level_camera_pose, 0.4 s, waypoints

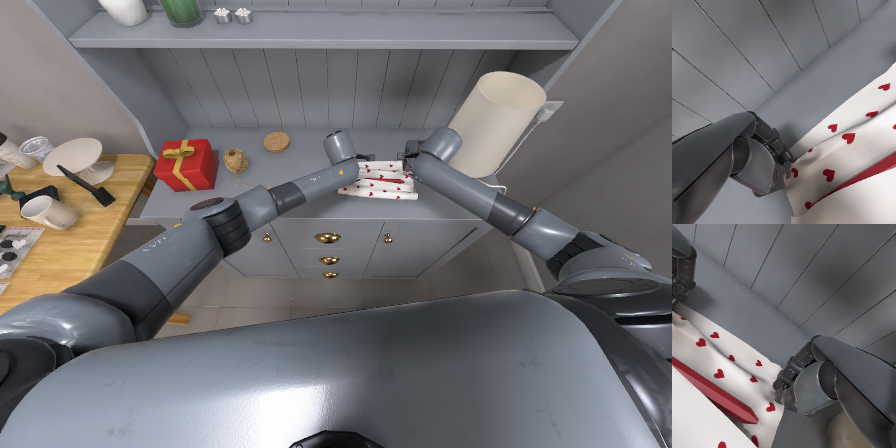R 242 579 528, 0 100 2, 4 -2 100, 0, tips 16 42 123, 24 53 125, 6 50 124, -13 51 121. L 27 609 557, 1 100 3, -1 3 -100, 0, tips 17 -46 118, 25 -58 123, 6 -58 122, -14 -59 121. Base. Camera 1504, 0 88 47, 100 0 0
R561645382500600502504498600000t500500500i500500500m500500500r500500500 L507652389501600503499503400000t500500500i500500500m500500500r500500500 B500500500

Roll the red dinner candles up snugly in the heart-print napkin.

Rt500503499i500497499 L507653388501600502499502400000t503485494i499515495m500506499r500503500
